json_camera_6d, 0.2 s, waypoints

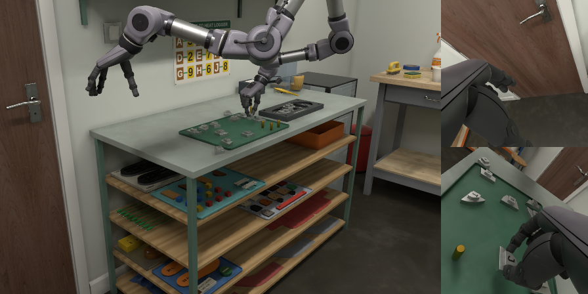R 132 -151 1779, -5 95 31, -82 14 -56, 6, tips 14 32 124, 22 63 125, 5 43 64, -12 42 57, -27 39 52. L -298 -158 1145, -1 94 35, 98 8 -19, 96, tips 15 12 123, 26 -105 124, 5 -106 125, -16 -106 122, -40 -102 103. Base. Camera 1389, 1 -94 -35
{"right": {"position": [0.132, -0.151, 1.779], "rotation": [0.575, 0.281, -0.769, -0.817, 0.143, -0.559], "gripper": 0.006, "thumb": [0.014, 0.032, 0.124], "index": [0.022, 0.063, 0.125], "middle": [0.005, 0.043, 0.064], "ring": [-0.012, 0.042, 0.057], "little": [-0.027, 0.039, 0.052]}, "left": {"position": [-0.298, -0.158, 1.145], "rotation": [0.205, -0.341, 0.917, 0.979, 0.080, -0.188], "gripper": 0.096, "thumb": [0.015, 0.012, 0.123], "index": [0.026, -0.105, 0.124], "middle": [0.005, -0.106, 0.125], "ring": [-0.016, -0.106, 0.122], "little": [-0.040, -0.102, 0.103]}, "base": [0.000, 0.000, 0.000]}

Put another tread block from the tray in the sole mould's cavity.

{"right": {"position": [0.132, -0.171, 1.772], "rotation": [0.575, 0.279, -0.769, -0.817, 0.142, -0.559], "gripper": 0.000, "thumb": [0.017, 0.041, 0.122], "index": [0.021, 0.054, 0.123], "middle": [0.005, 0.044, 0.063], "ring": [-0.012, 0.043, 0.056], "little": [-0.027, 0.040, 0.051]}, "left": {"position": [-0.298, -0.158, 1.145], "rotation": [0.205, -0.341, 0.918, 0.979, 0.080, -0.189], "gripper": 0.096, "thumb": [0.015, 0.012, 0.123], "index": [0.026, -0.105, 0.124], "middle": [0.005, -0.106, 0.125], "ring": [-0.016, -0.106, 0.122], "little": [-0.040, -0.102, 0.103]}, "base": [0.000, 0.000, 0.000]}
